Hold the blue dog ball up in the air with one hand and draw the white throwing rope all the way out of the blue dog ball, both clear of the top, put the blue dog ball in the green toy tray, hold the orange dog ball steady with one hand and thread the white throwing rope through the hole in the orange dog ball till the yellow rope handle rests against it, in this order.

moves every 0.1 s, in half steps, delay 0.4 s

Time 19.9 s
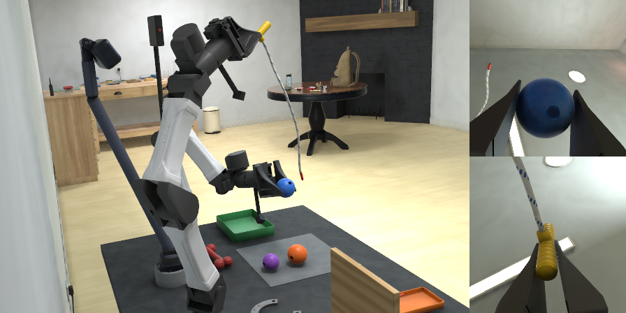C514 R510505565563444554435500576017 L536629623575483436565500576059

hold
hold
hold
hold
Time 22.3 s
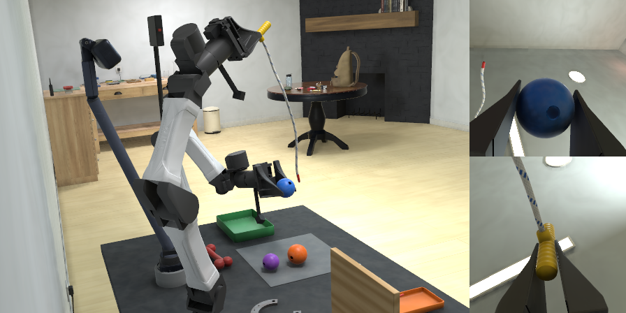C514 R510505565563444554435500576017 L536629623575483436565500576059

hold
hold
hold
hold
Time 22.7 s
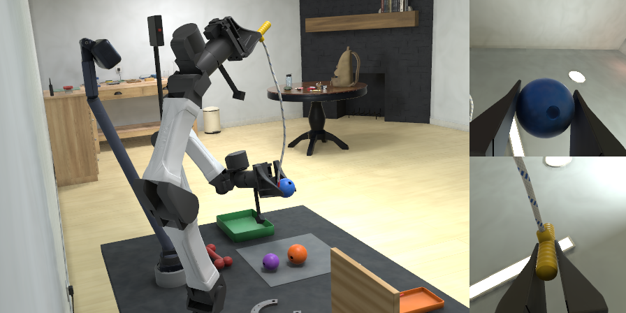C514 R510505565563444554435500576017 L536629623575483436565500576059

hold
hold
hold
hold
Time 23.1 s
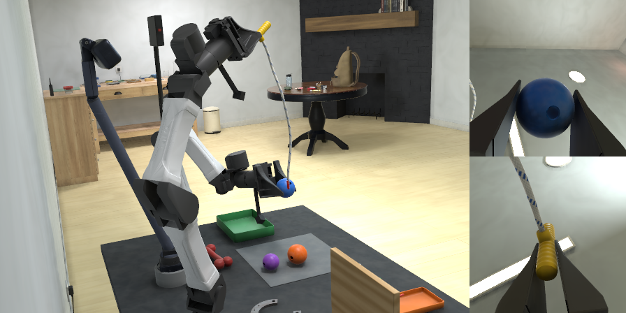C514 R510505565563444554435500576017 L536629623575483436565500576059

hold
hold
hold
hold
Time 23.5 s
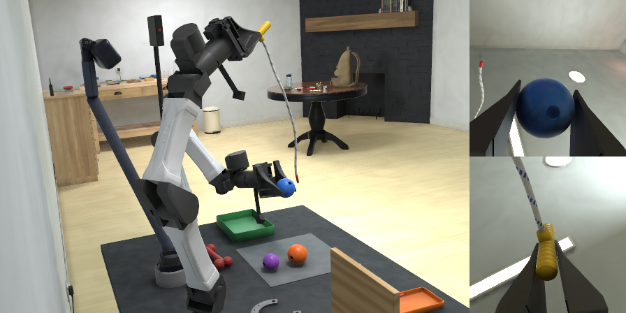C514 R510505565563444554435500576017 L536629623575483436565500576059

hold
hold
hold
hold
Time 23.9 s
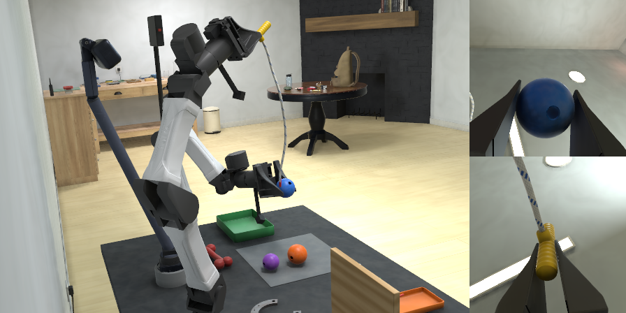C514 R510505565563444554435500576017 L536629623575483436565500576059

hold
hold
hold
hold
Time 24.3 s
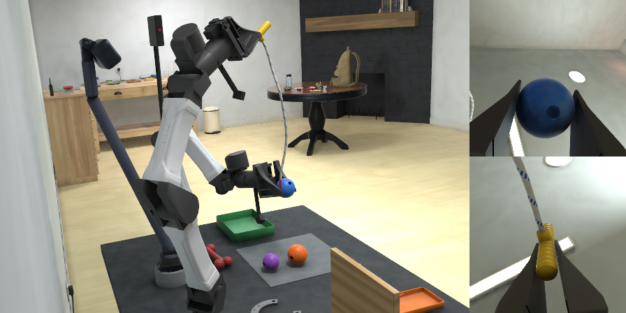C514 R510505565563444554435500576017 L536629623575483436565500576059

hold
hold
hold
hold
